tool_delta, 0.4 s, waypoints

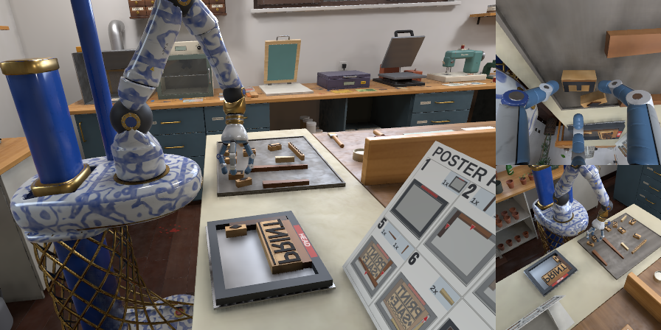R -58 407 935, -3 93 -38, 83 -19 -52, 68, tips 0 -42 147, 36 21 147, -36 21 146. Base. Camera 452, -2 39 92, 100 4 0

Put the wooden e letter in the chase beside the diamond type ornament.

R502498506499501499478t500509499i492495499m508496500 B500500500
